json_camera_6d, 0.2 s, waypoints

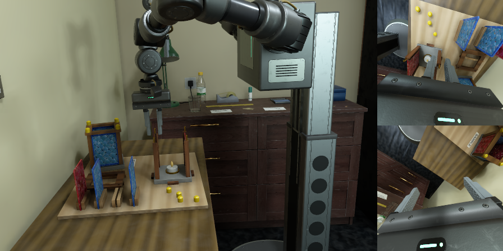R -135 -291 1415, 5 96 27, -66 23 -71, 110. L -103 15 1029, 6 96 27, -100 7 -4, 22. Base. Camera 488, -5 -96 -27
{"right": {"position": [-0.135, -0.291, 1.415], "rotation": [0.747, 0.144, -0.649, -0.663, 0.229, -0.712], "gripper": 0.110}, "left": {"position": [-0.103, 0.015, 1.029], "rotation": [0.062, 0.266, -0.962, -0.996, 0.073, -0.045], "gripper": 0.022}, "base": [0.000, 0.000, 0.000]}

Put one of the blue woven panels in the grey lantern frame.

{"right": {"position": [-0.135, -0.291, 1.415], "rotation": [0.747, 0.144, -0.649, -0.663, 0.230, -0.712], "gripper": 0.110}, "left": {"position": [-0.140, 0.031, 0.994], "rotation": [0.062, 0.263, -0.963, -0.997, 0.068, -0.046], "gripper": 0.022}, "base": [0.000, 0.000, 0.000]}
